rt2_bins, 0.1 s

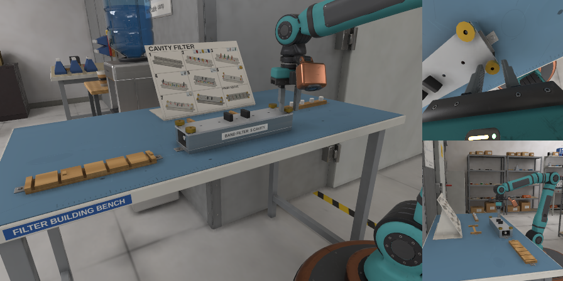R 391 196 75, 0 1 -100, 0 -100 -1, 36. Camera -412 554 295, 93 -13 -36, -15 -99 -4

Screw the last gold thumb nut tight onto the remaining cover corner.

0 128 128 128 127 128 127 172
